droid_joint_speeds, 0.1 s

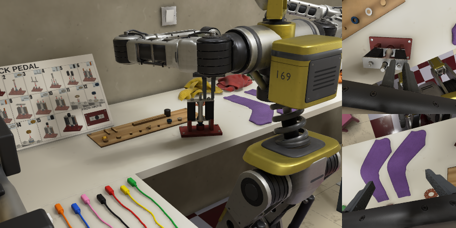R joints 100 78 -79 132 -74 104 -124, 299 -291 1052, 0 0 -100, 0 100 0, 110. L joints 88 22 -88 124 90 -93 -118, 291 29 962, 0 0 -100, -65 -76 0, 16. Torso joints 414. Base. Camera -619 805 1347, 78 -52 -36, -57 -82 -3

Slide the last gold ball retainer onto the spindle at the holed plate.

[0.00, 0.00, 0.00, 0.00, 0.00, 0.00, 0.00, 0.00, 0.05, 0.00, 0.06, 0.00, 0.09, -0.04, 0.01, 0.77, 0.001, 0.000, 0.000, 0.00]
